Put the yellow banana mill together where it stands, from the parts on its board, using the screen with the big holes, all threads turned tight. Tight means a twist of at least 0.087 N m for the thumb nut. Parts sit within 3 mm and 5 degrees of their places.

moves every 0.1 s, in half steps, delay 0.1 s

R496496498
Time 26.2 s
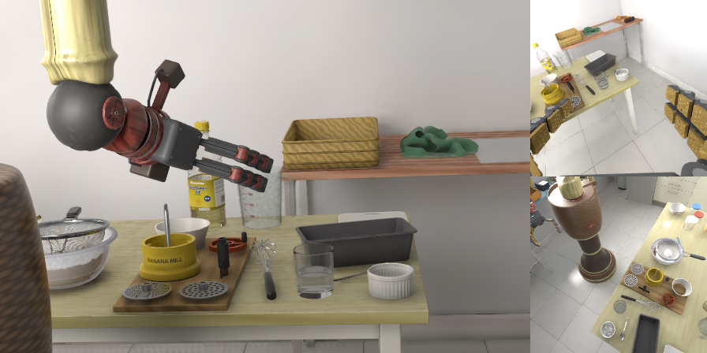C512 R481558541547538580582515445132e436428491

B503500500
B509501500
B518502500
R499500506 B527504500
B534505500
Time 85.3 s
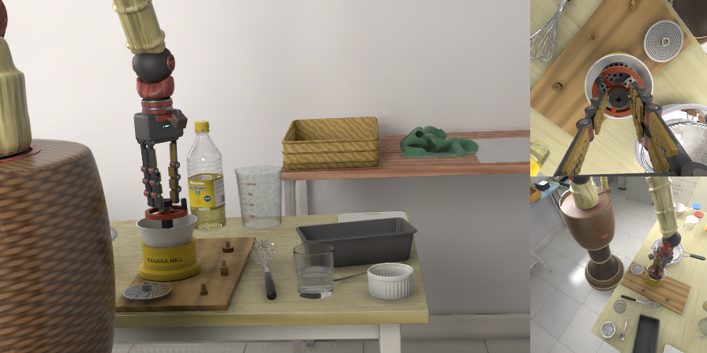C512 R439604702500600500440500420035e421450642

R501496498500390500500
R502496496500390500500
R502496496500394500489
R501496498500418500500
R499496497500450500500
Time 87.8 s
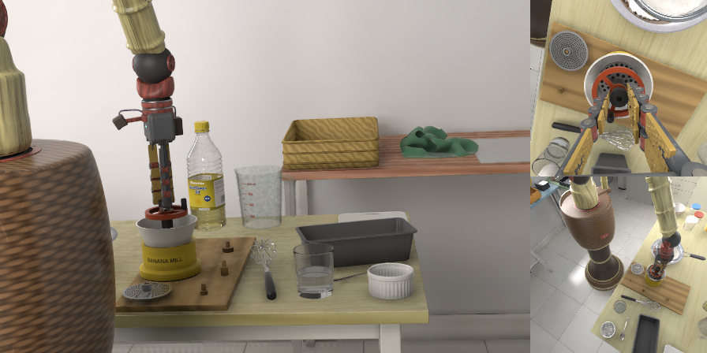C512 R439604702500600500482500598027e421450641

R501496498500612500500
R501496498500608500510
R502496496500580500508
R502496496500550500500
R502496496500524500500
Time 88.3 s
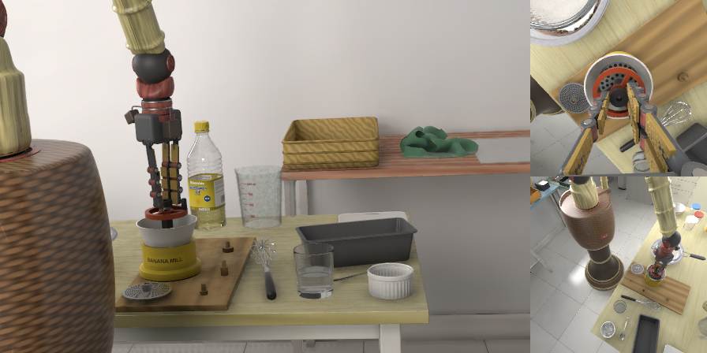C512 R439604702500600500567500574028e421450641

hold
hold
hold
hold
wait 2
R501498498500454500500
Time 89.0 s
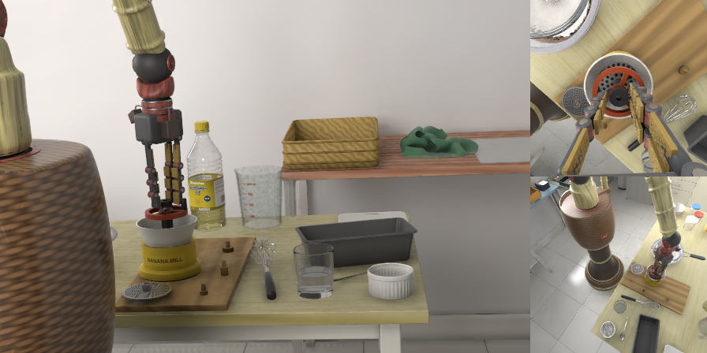C512 R439604702500600500570500572035e421450641

R501498498500408500500
R499496497500390500500
R500496496500388500500
R502496496500388500500
R502496496500388500500
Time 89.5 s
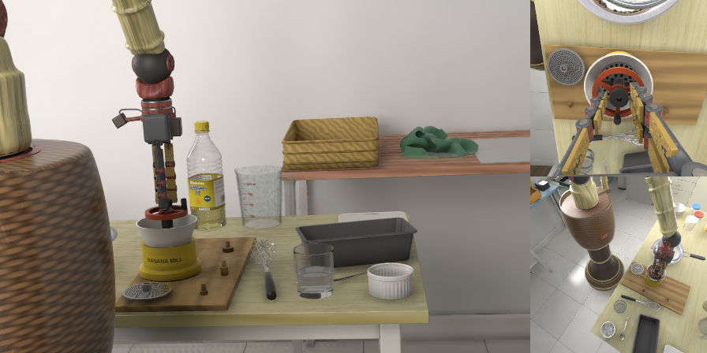C512 R439604701500600500491500600035e420450641

R501496498500388500500
R501496498500388500500
R501496498500390500500
R502496496500390500500
R500498496500388500500
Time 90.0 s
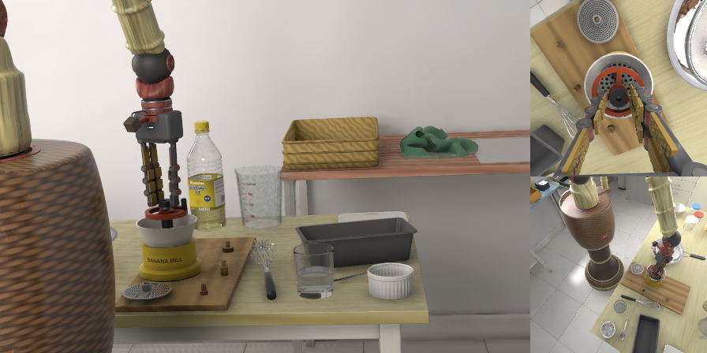C512 R439604702500600500409500542035e420450641

R500496496499388502500
R501496498500388500500
R501496498500388500500
R499498497500388500500
R501496498500390500500
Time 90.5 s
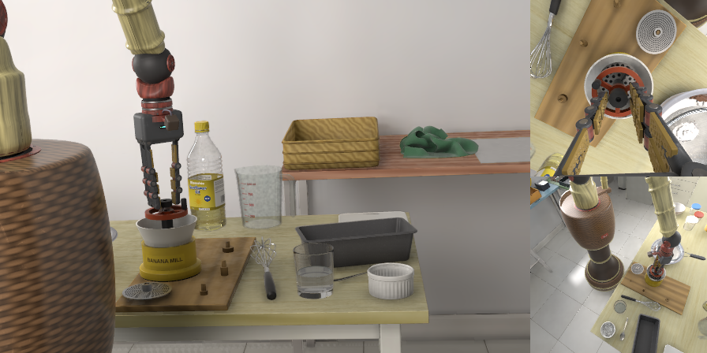C512 R439604702500600500418500442035e420451641

R502496496500390500500
R502496496500388500500
R500496496500388500500
R501496498500394500489
R501496498500420500500
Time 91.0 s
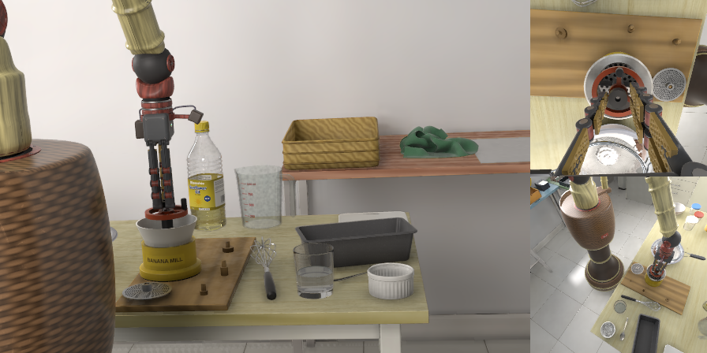C512 R439604702500600500518500402035e420451641

R501496498500450500500
R500496496500476500500
R500496496500500500500
R501496498502546501500
R500498496500588500500
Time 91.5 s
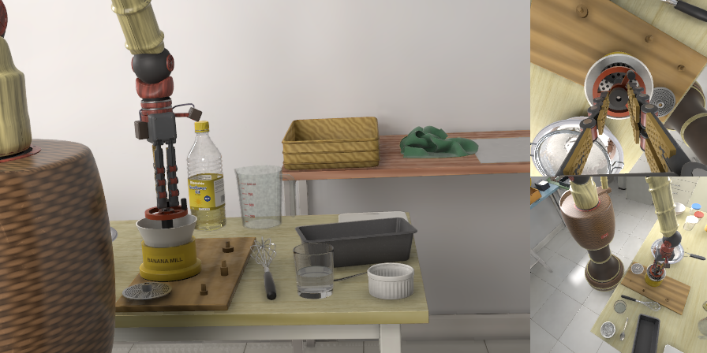C512 R439604702500600500527500404028e420451641

R500498496500608500500
R500498496500612500496
R500498496500612500500
R500498496500612500500
R502498496500612500500
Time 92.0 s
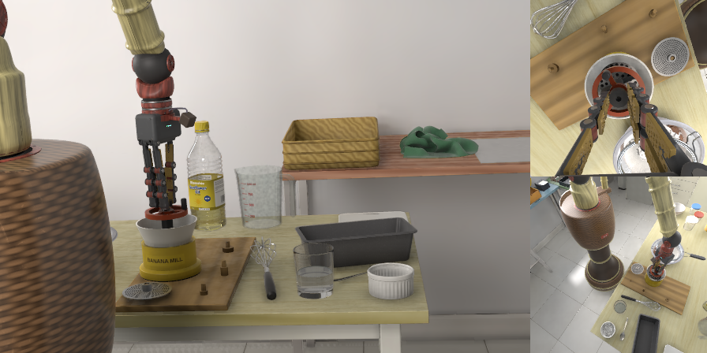C512 R439604702500600500439500421027e420451641

R502496496500612500500
R502496496500612500500
R502496496500610500500
R502496496500610500500
R502496496501612498500
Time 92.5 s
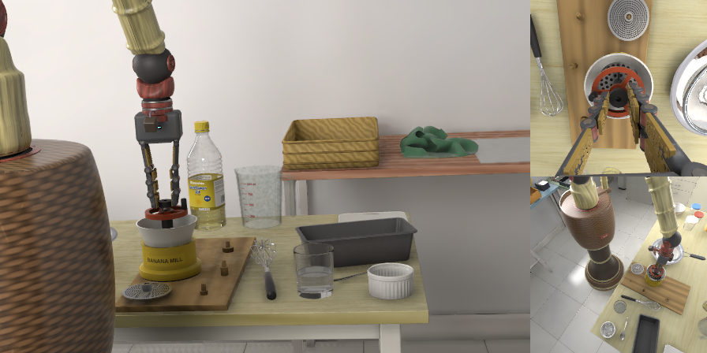C512 R439604702500600500401500513027e420451641

R502498496501612498500
R502498496500612500500
R502498496500612500500
R502498496501612498500
R502498496501612498500
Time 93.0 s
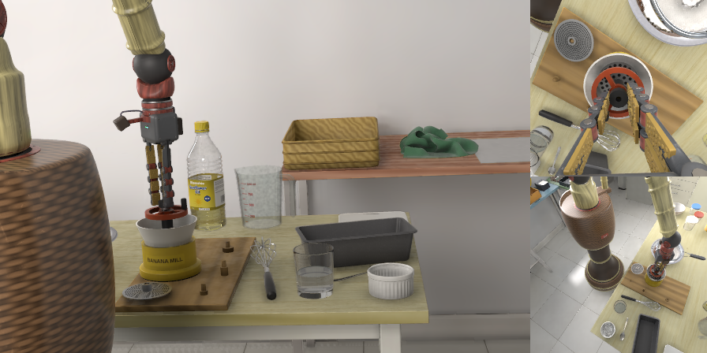C512 R439604702500600500462500592027e421451641

R502498496500612500500
R502498496500610500500
R502498496500606500510
R502498496500580500508
R502496496500550500500
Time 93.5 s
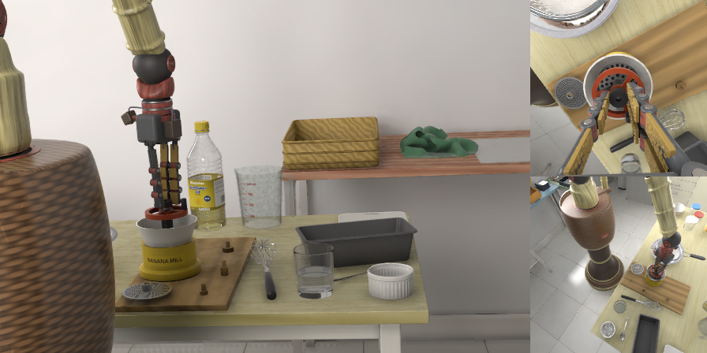C512 R439605702500600500558500582027e420451641

R503496495500524500500
hold
R501496498
hold
hold
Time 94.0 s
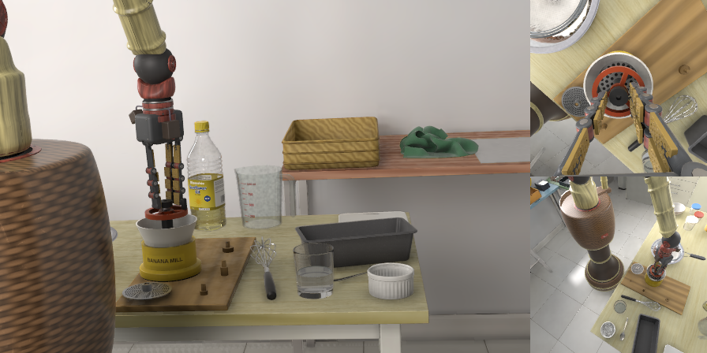C512 R440604701500600500570500572035e421451640

hold
hold
R499496497500454500500
R499496497500408500500
R501496498500390500500
R502496496500388500500
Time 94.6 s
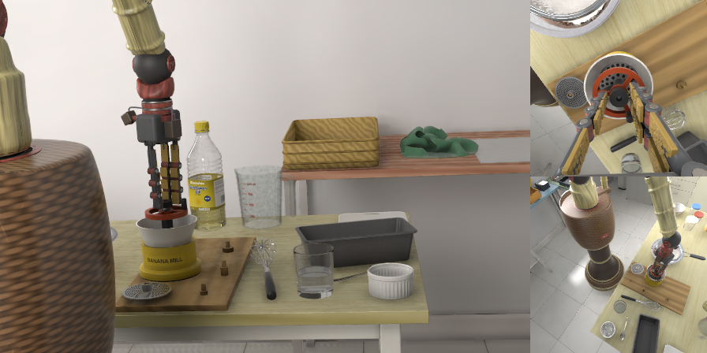C512 R439605702500600500533500595035e420451641

R502498496500388500500
R502498496500388500500
R501496498500388500500
R499496497500390500500
R499496497500390500500
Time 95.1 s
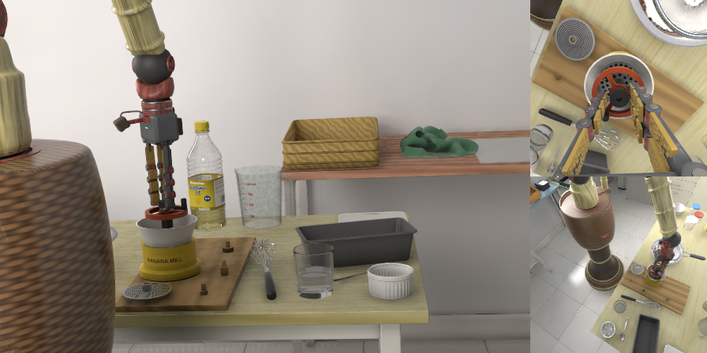C512 R439605702500600500434500575035e420451641

R502496496499388502500
R502496496499388502500
R502498496500388500500
R501498498500388500500
R499496497500388500500
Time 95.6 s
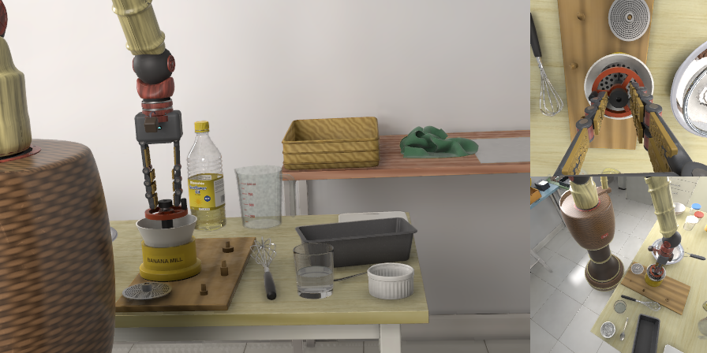C512 R440605702500600500402500481035e420451641

R499496497500390500500
R502496496500390500500
R502496496499388502500
R502496496499388502500
R501496498502388501500
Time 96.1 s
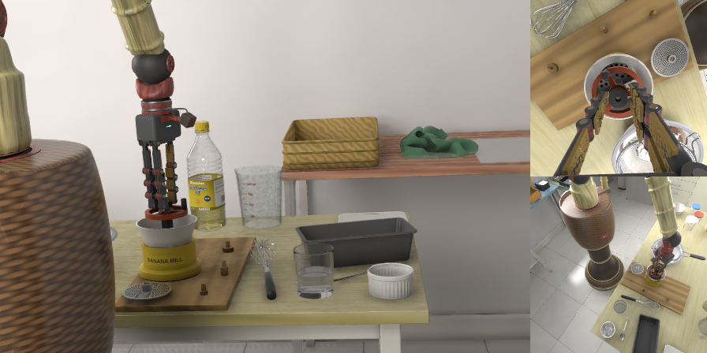C512 R439605701500600499458500409035e420451641

R501496498502394501489
R500496496500420500500
R500498496500450500500
R499498497500476500500
R501496498500500500500
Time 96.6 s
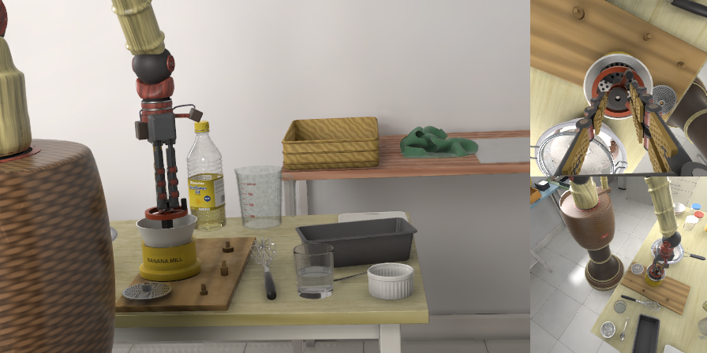C512 R439605702500600500539500408035e420451640

R501496498500546500500
R502496496500588500500
R501496494500608500500
R501496494500612500500
R501496494500612500496
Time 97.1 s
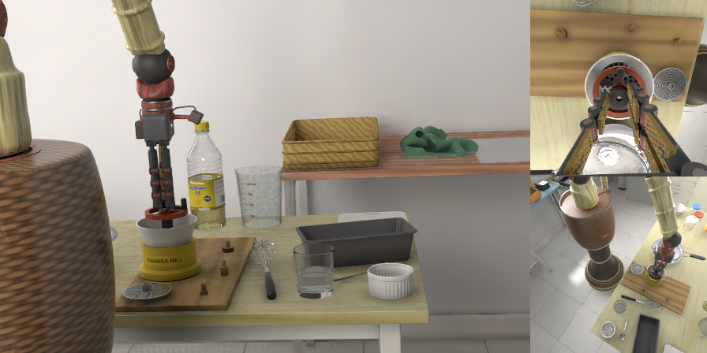C512 R439605702500600500487500401027e420451640

R501496494500612500500
R501496494500612500500
R500496496501612498500
R500496496501612498500
R500496496500612500500
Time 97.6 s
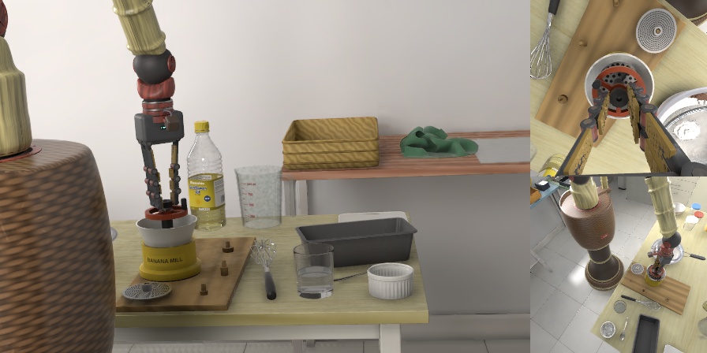C512 R440605702500600500404500472027e420451640

R500496496500612500500
R500496496500612500500
R500496496500612500500
R500496496500612500500
R499496497500610500500
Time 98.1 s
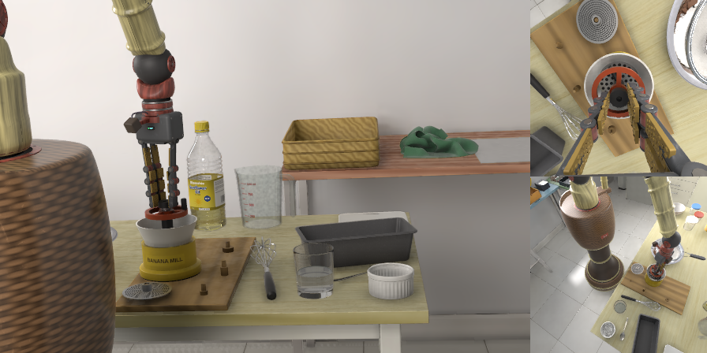C512 R440605702500600500421500561027e420451640

R499496497500610500500
R501496498500612500500
R501496498500612500500
R501496498500612500500
R501496498500606500510
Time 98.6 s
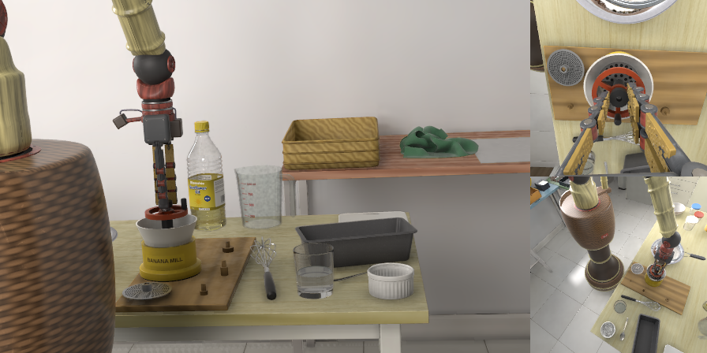C512 R439605702500600500513500599027e420452640

R502496496500580500508
R502496496500550500500
R502496496498524499500
hold
R501496498500500500500
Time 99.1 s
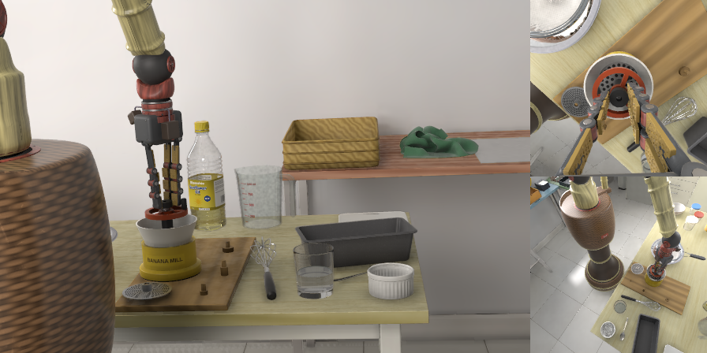C512 R439605701500600500569500572030e420452640

hold
hold
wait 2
R501498498500456500500
R501498498500414500500
R500496496500398500500
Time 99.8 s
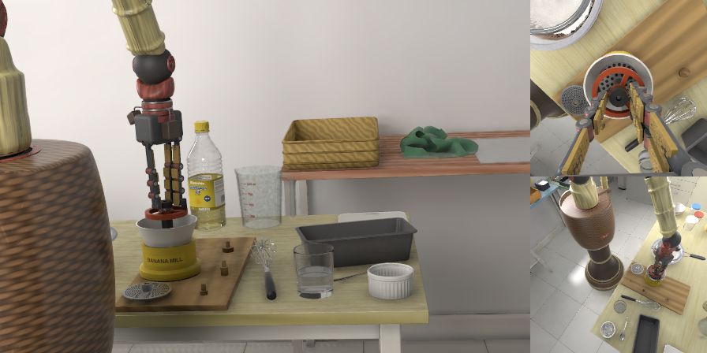C512 R440605702500600500560500580035e420452640

R500496496502396501500
R502496496502394501500
R502496496500394500500
R501496498500396500500
R501496498500396500500
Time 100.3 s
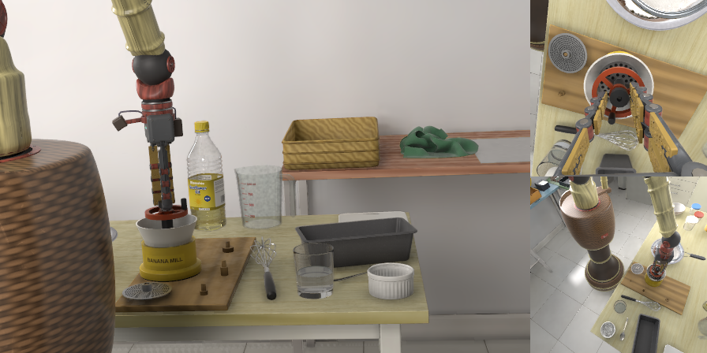C512 R439605701500600500458500591035e420452640

R501496498500396500500
R501496498500394500500
R500496496500394500500
R500496496500396500500
R501496498500396500500
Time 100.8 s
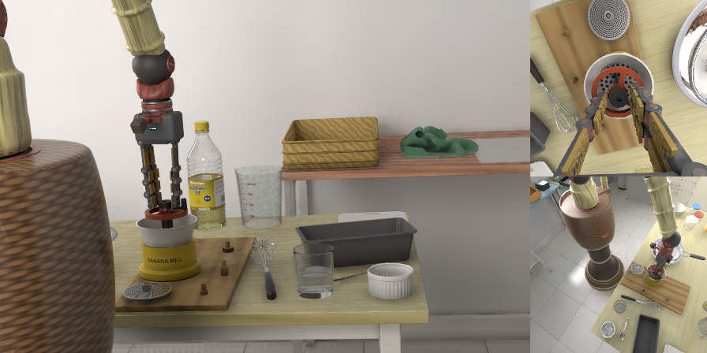C512 R439605701500600500401500515035e420452640

R501496498500396500500
R501498498500396500500
R501496498500394500500
R502496496500394500500
R502496496500396500500
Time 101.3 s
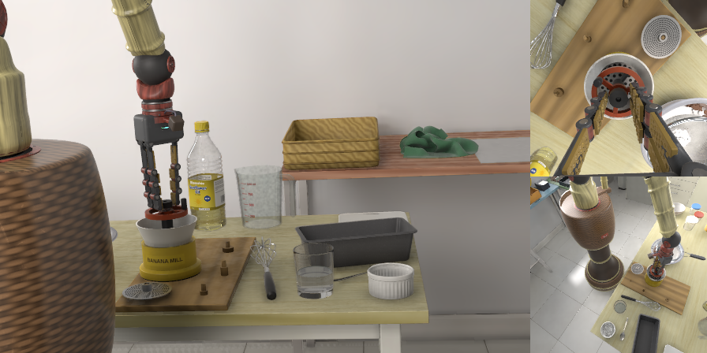C512 R439605702500600500433500426035e420452640

R500496496500396500500
R499496497500396500500
R501496498500396500500
R501498498500400500489
R501496498500422500500
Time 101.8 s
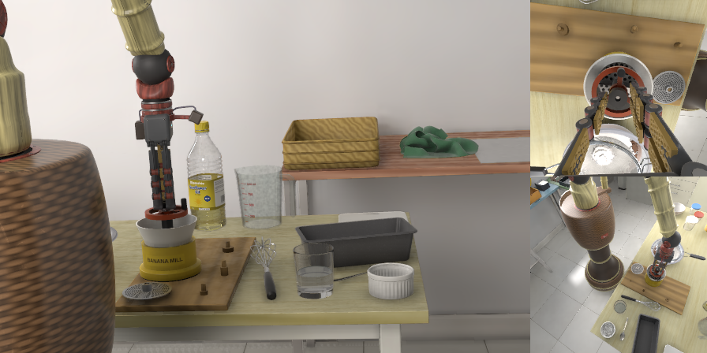C512 R439605702500600500514500401035e420452640

R500496496500450500500
R502496496500476500500
R502498496500500500500
R501496498502542501500
R502496496502580501500
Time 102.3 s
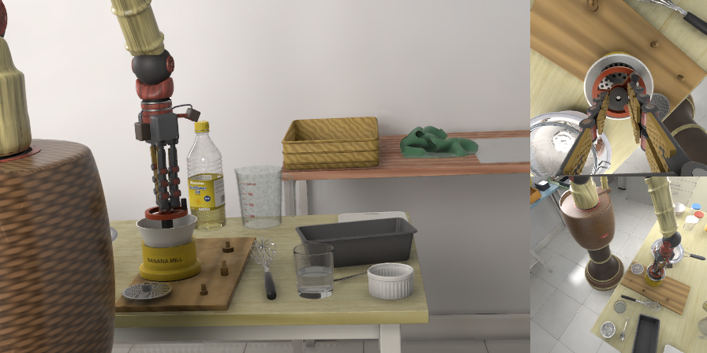C512 R439605702501600500552499414028e420452640

R502496496500598500500
R502496496500602500495
R500496496500602500500
R500496496500600500500
R500496496500600500500
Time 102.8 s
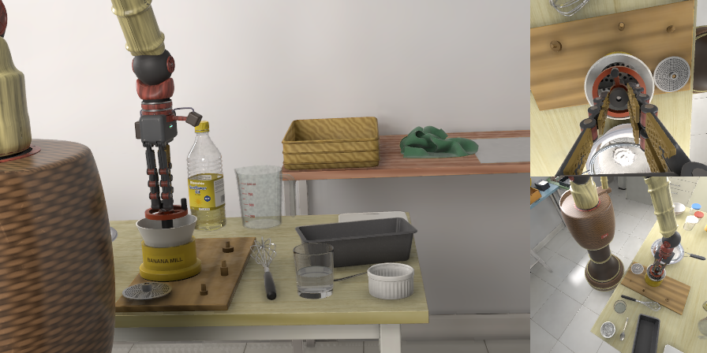C512 R439605702500600500469500405027e420452640

R500496496500600500500
R500496496500600500500
R500496496500600500500
R500496496500600500500
R500496496500602500500
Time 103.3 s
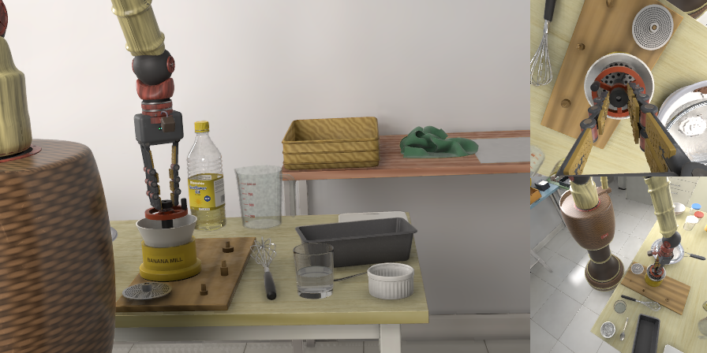C512 R439605702500600500402500478027e420452640

R500496496500602500500
R500496496500600500500
R500496496500600500500
R500496496500600500500
R500496496500600500500
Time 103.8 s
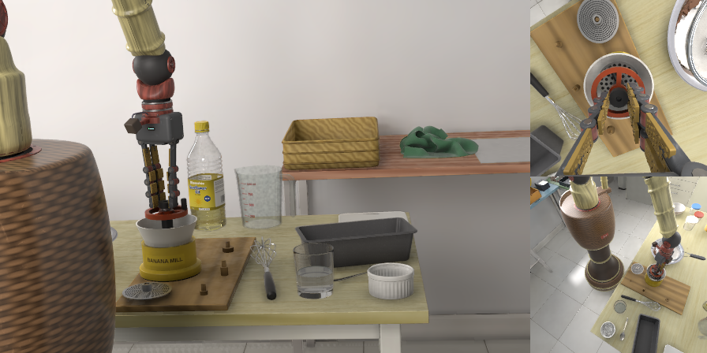C512 R439605702500600500419500559027e420452640

R500496496500594500500
R500496496500558500500
R502496496500522500500
hold
hold
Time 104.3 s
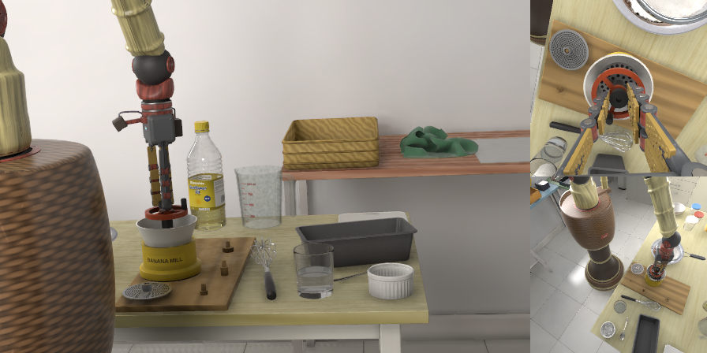C512 R439605702500600500470500595027e420452640

R503496497500500500510
R503496497500500500509
hold
hold
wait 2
R499494497
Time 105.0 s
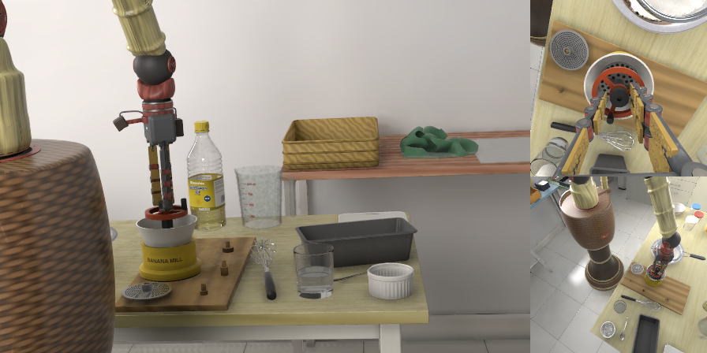C512 R440605701500600500470500596036e420452640

R499474497
R499450497500500500534
R501420498
R500406496
R501414498
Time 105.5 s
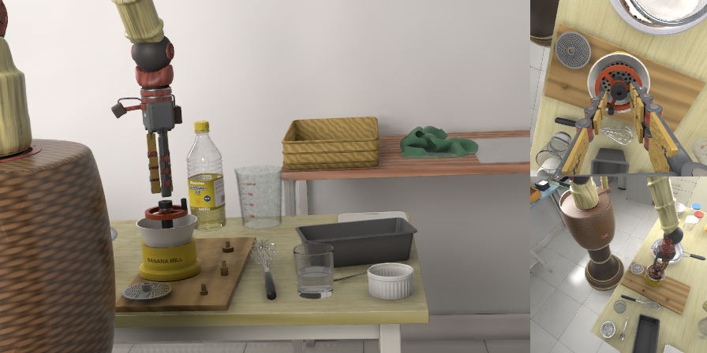C512 R439596702500600500470500595036e419446636

R501440498
R501470498
hold
hold
hold
